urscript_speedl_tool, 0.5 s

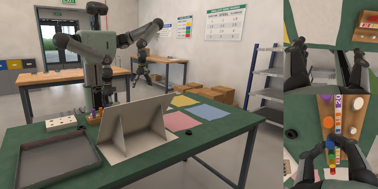R -230 435 1124, -2 100 -1, -51 0 86, 17, tips 0 -19 145, 23 5 146, 0 16 147, -23 78 145. L 1 343 1358, 0 100 0, -86 0 -50, 126, tips 0 76 145, 23 -74 147, 0 -74 147, -23 -74 147. Base. Camera 537, 0 30 95, 100 0 0

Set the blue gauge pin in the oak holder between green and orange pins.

speedl(in_tool([-0.001, -0.002, 0.022, 0.00, 0.00, 0.00]), a=5) # right
rq_move(250) # right
set_thumb([0.000, 0.000, 0.000]) # right
set_index([0.000, 0.000, 0.000]) # right
set_middle([0.000, 0.000, 0.000]) # right
set_ring([0.000, 0.000, 0.000]) # right
speedl(in_tool([0.000, 0.000, 0.000, 0.00, 0.00, 0.00]), a=5) # left
rq_move(0) # left
set_thumb([0.000, 0.000, 0.000]) # left
set_index([0.000, 0.000, 0.000]) # left
set_middle([0.000, 0.000, 0.000]) # left
set_ring([0.000, 0.000, 0.000]) # left
set_base([0.000, 0.000, 0.000])
